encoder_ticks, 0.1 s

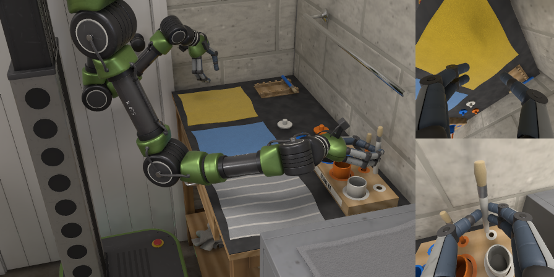R joints 31 13 95 -109 67 -145, 701 -421 948, 96 -15 -24, -17 -98 -4, 7, tips 0 -12 145, 12 12 147, -12 12 146. L joints -4 -15 147 -28 -81 -140, 428 251 919, 34 0 -94, 72 64 26, 54, tips 0 36 146, 12 -35 146, -12 -35 146. Torso joints 543. Base. Camera 90 -1339 1649, 17 83 -53, 97 -22 -5
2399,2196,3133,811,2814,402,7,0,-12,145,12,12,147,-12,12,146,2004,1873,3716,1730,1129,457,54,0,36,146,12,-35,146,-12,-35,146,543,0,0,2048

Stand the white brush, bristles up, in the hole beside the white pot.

2402,2228,3069,791,2836,378,0,0,-2,140,12,3,143,-12,3,143,2004,1873,3717,1730,1129,457,54,0,36,145,12,-35,146,-12,-35,146,543,0,0,2048
